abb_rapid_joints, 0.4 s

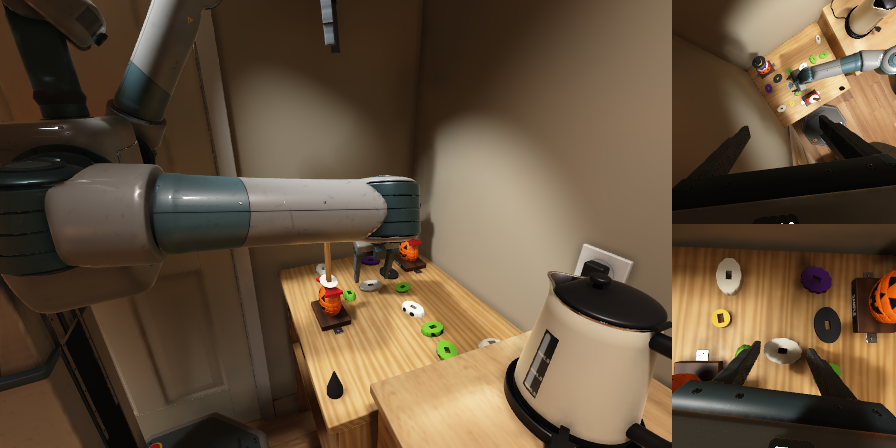R joints 85 9 -110 74 -85 51 -15, 676 76 47, 7 30 -95, 98 -21 0, 86. L joints 152 -16 147 48 33 108 139, 612 180 713, 6 -3 -100, -48 -88 0, 128. Torso joints 714. Base. Camera 253 -659 577, 36 85 -38, 92 -40 -3
T_ROB_R: MoveAbsJ [84.6,8.8,-109.7,73.6,-84.8,51.1,-14.7], vmax, fine, tool0;
T_ROB_R: g_MoveTo 85.7;
T_ROB_L: MoveAbsJ [151.9,-16.2,146.7,48.4,32.9,108.4,139.4], vmax, fine, tool0;
T_ROB_L: g_MoveTo 128.0;
Set_torso [713.5];
Set_base [0.0,0.0,0.0];

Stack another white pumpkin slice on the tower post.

T_ROB_R: MoveAbsJ [83.6,8.3,-110.4,72.7,-85.2,50.1,-14.9], vmax, fine, tool0;
T_ROB_L: MoveAbsJ [151.8,-16.1,146.7,48.2,32.9,108.5,139.4], vmax, fine, tool0;
Set_base [-0.1,0.0,0.0];
